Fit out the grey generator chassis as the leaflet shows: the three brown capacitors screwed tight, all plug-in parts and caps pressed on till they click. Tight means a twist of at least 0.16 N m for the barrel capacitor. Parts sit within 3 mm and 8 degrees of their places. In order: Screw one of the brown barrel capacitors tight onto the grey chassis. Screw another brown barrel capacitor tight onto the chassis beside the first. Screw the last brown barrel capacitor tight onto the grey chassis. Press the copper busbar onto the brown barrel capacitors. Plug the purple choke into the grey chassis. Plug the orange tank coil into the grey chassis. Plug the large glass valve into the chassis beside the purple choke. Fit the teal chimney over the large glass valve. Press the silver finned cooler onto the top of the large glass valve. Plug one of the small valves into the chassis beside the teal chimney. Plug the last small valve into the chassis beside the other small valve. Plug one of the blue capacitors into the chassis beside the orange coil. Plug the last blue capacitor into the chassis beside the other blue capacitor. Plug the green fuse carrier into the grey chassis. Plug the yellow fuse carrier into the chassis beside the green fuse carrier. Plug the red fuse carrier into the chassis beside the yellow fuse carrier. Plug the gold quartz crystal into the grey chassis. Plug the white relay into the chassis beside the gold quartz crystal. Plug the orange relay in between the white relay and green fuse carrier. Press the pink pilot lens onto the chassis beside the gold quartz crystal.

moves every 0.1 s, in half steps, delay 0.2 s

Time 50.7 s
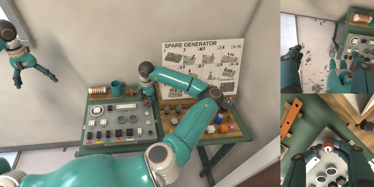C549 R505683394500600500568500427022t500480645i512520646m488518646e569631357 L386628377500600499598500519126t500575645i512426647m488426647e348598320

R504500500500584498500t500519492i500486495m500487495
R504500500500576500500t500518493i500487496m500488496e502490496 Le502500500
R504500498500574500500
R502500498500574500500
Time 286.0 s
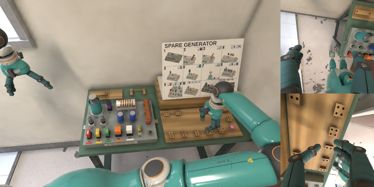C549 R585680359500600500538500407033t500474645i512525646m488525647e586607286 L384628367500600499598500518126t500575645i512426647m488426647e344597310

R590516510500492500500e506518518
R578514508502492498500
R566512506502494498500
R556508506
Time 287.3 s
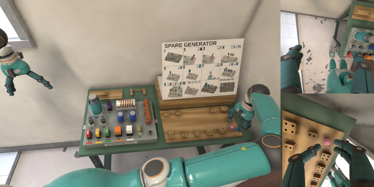C549 R617686361501600501546501411033t500474645i512525646m488525647e588613294 L384628367500600499598500518126t500575645i512426647m488426647e344597310

hold
R500506504t500502500i500499500m500498500
R500512506500498502500t500508498i500495499m500494499
R500522504t500503500i500498500m500498500
R500528502t500499500m500501500
R500526500t500496501i500501501
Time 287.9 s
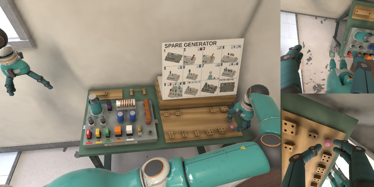C549 R617688362500600501547501412025t500479644i512522646m488521646e588613296 L384628367500600499598500518126t500575645i512426647m488426647e344597310

R500520500
R500512500
hold
hold
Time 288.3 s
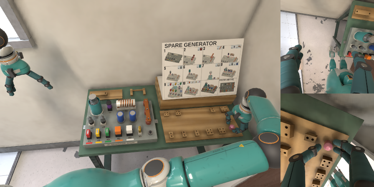C549 R617693362500600501547501412031t500476645i512523647m488524646e588614297 L384628367500600499598500518126t500575645i512426647m488426647e344597310

hold
Rt500508500i500491500m500492500
Rt500512500i500488500m500488500
Rt500508500i500496499m500492500
Rt500508497i500493497m500494498
Rt500519490i500483493m500486494
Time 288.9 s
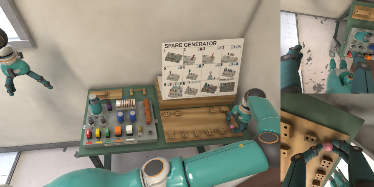C549 R617693362500600501547501412017t500483646i512516647m488517647e588614297 L384628367500600499598500518126t500575645i512426647m488426647e344597310

Rt500523488i500480492m500483492
R498492500
R496476500i500480492m500483493
R484464498
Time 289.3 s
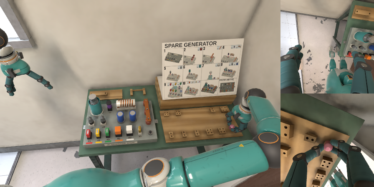C549 R617693362500600501547501412013t500485644i512515646m488515646e588614297 L384628367500600499598500518126t500575645i512426647m488426647e344597310

R464462494500496500500t500522489
R440466492500494500500e500488466
R418472490500492500500t500523488i500480491m500482492
R402480490500490500500t500524488i500479491
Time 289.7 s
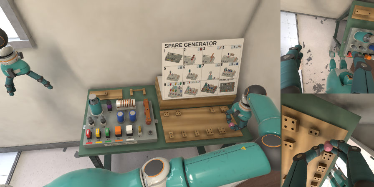C549 R611685362500600501548501412013t500485645i512515646m488515646e588611291 L384628367500600499598500518126t500575645i512426647m488426647e344597310

R388486488500488500500t500526486i500478490m500480491
R380488486498488500500t500528484i500475489m500478490
R378490484498488502500t500530483i500474488m500476489e500500490
R378490486500486502500t500530482i500474487
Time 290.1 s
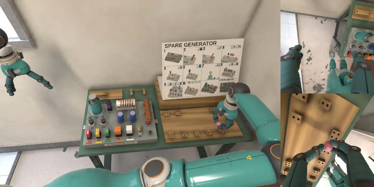C549 R589681359501600502555501417013t500485644i512515646m488515646e586608286 L384628367500600499598500518126t500575645i512426647m488426647e344597310

R376488488500486502500
R376490486498488502500
R376490486498488502500
R380490488500486502500
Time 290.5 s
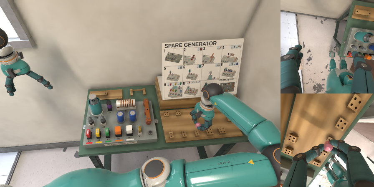C549 R565679357501600502562501422012t500485644i512515646m488515646e587608286 L384628367500600499598500518126t500575645i512426647m488426647e344597310

R384490488500488502500
R392490488498490502500
R400492490498490502500
R412494490500490500500
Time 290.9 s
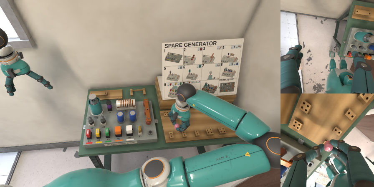C549 R538677354500600501569501428012t500485644i512515646m488515646e587611297 L384628367500600499598500518126t500575645i512426647m488426647e344597310

R424496492500492500500
R438504494500494502500
R452514496500494502500e478518552
R464518496
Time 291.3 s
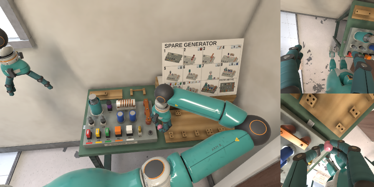C549 R517676351500600501575500433012t500485644i512515646m488515646e583620319 L384628367500600499598500518126t500575645i512426647m488426647e344597310

R476518496500498502500
R486514498
hold
hold
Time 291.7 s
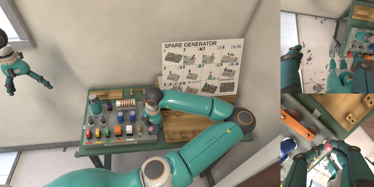C549 R510680351499600501576501435012t500485644i512515646m488515646e580623326 L384628367500600499598500518126t500575645i512426647m488426647e344597310

hold
hold
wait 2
R500502500498500498500
R500504502496500494500
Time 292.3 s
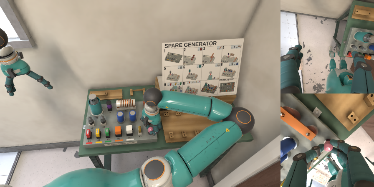C549 R510680351499600501576501435012t500485644i512515646m488515646e580623326 L384628367500600499598500518126t500575645i512426647m488426647e344597310

R498508502494500494500
R498510502496500496500
R500510500
R502510500
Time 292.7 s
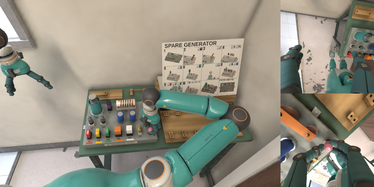C549 R509681351502600497576497435012t500485644i512515646m488515646e579624328 L384628367500600499598500518126t500575645i512426647m488426647e344597310

R500512498
R500512500
R500512500
R502514500
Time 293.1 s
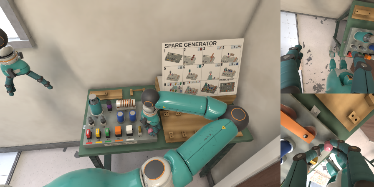C549 R509684351503600497576496435012t500486644i512515646m488515646e579625329 L384628367500600499598500518126t500575645i512426647m488426647e344597310

R502518500t500528484m500475488
R502520500500500500500
R502520500t500529483i500474488m500476489
R502520500
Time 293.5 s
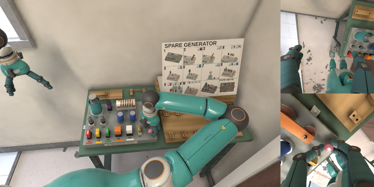C549 R509684351503600498576497435012t500486643i512515646m488515646e579626329 L384628367500600499598500518126t500575645i512426647m488426647e344597310

hold
hold
R502502500
hold
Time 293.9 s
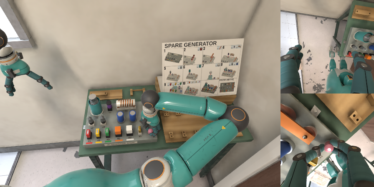C549 R509684351503600498576497435011t500487643i512515646m488516646e579626329 L384628367500600499598500518126t500575645i512426647m488426647e344597310

hold
hold
R502504500
hold
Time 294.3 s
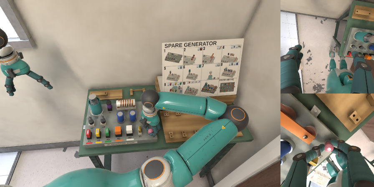C549 R509684351503600498576497435013t500485643i512516647m488516646e579626329 L384628367500600499598500518126t500575645i512426647m488426647e344597310

Rt500515493i500486494m500487495
R502502500t500499500i500499500m500499500
Rt500499500i500501500m500501500
R502500500t500498500i500503500m500503500
R502492500t500498500i500503500m500504500
R500478500t500492501i500510500m500508500
R502464500t500480501i500517500m500516500
R506452500t500480501i500518500m500517500
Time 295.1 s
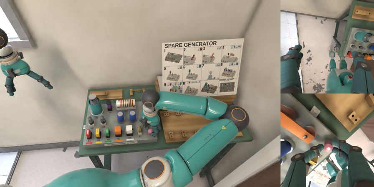C549 R510682351503600498576497435022t500481644i512520647m488521646e579625329 L384628367500600499598500518126t500575645i512426647m488426647e344597310

R516442502t500486501m500512500
R530438502502500502500
R540442502
R544450502502500502500t500499500
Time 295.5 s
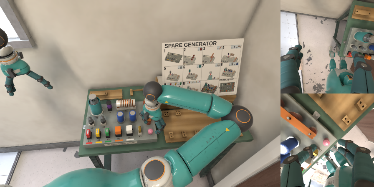C549 R513670351502600499576498435058t500462645i512537647m488537646e581621324 L384628367500600499598500518126t500575645i512426647m488426647e344597310

R540460504502500502500
R532466504
R526474504500500502500
R520480502
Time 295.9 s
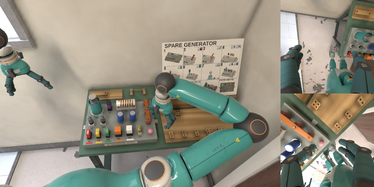C549 R522660352500600500576500435059t500461645i512538647m488538646e584616314 L384628367500600499598500518126t500575645i512426647m488426647e344597310

R512488500
hold
hold
R500500502
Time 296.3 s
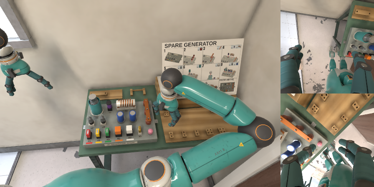C549 R525657352500600500576500435059t500461645i512538647m488538646e585615311 L384628367500600499598500518126t500575645i512426647m488426647e344597310

hold
R500500500
hold
hold
hold
